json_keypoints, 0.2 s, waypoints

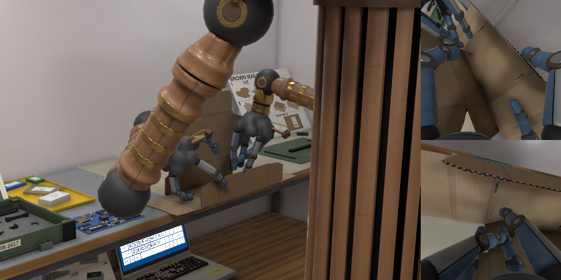R 759 -278 859, 18 14 -97, 30 93 19, 0, tips 0 26 161, 32 5 189, -1 34 189, -32 4 190. L 684 -60 873, 22 -73 -65, -97 -25 -4, 152, tips 0 86 179, 85 0 179, 0 -85 179, -74 0 178. Base. Camera -886 923 1412, 82 -53 -23, -54 -84 1
{"right": {"points": [736.5, -294.6, 975.7, 755.6, -287.1, 857.0, 761.7, -268.5, 860.9], "thumb": [0.0, 26.3, 161.1], "index": [31.7, 5.4, 189.3], "middle": [-0.9, 33.8, 189.4], "ring": [-31.8, 3.7, 189.8]}, "left": {"points": [658.1, 27.6, 950.4, 601.3, -81.6, 869.0, 767.5, -38.5, 876.6], "thumb": [0.0, 86.3, 179.4], "index": [85.2, -0.1, 178.8], "middle": [-0.2, -85.2, 179.0], "ring": [-74.2, -0.2, 178.4]}, "base": [0.0, 0.0, 0.000]}

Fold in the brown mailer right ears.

{"right": {"points": [730.4, -276.3, 1012.5, 747.7, -273.7, 893.4, 758.0, -257.0, 897.0], "thumb": [0.0, 27.3, 159.6], "index": [31.5, 4.9, 189.4], "middle": [-1.4, 31.8, 189.3], "ring": [-31.6, 3.0, 189.9]}, "left": {"points": [656.6, 26.9, 935.6, 605.8, -80.7, 855.4, 758.5, -42.1, 861.7], "thumb": [0.0, 84.2, 178.9], "index": [84.8, -0.1, 178.8], "middle": [1.3, -80.9, 178.8], "ring": [-130.3, 5.4, 163.4]}, "base": [0.0, 0.5, 0.000]}
